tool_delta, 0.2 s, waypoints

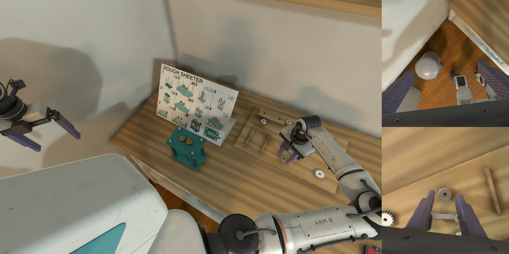R 344 840 361, 0 100 0, -46 0 89, 43. L -523 542 322, 0 100 0, 95 0 30, 128. Base. Camera 890, -8 84 54, 100 10 0

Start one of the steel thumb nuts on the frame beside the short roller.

R500500503 L500500500 B500500500
